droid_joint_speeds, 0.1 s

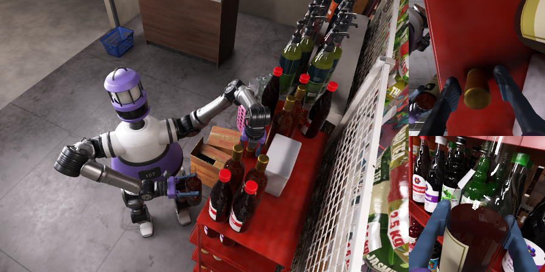R joints 138 0 -132 112 -54 -44 -173, 402 187 1282, 18 98 0, 98 -18 0, 72. L joints 167 42 -144 72 -46 115 164, 401 419 1439, 0 0 -100, 49 87 0, 49. Torso joints 318. Camera 928 51 2326, -58 19 -79, 30 95 1

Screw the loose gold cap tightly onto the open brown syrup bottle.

[0.00, 0.00, 0.00, 0.00, 0.00, 0.00, 0.00, 0.38, -0.01, 0.00, 0.00, 0.00, 0.00, 0.00, 0.01, 0.81, 0.000]
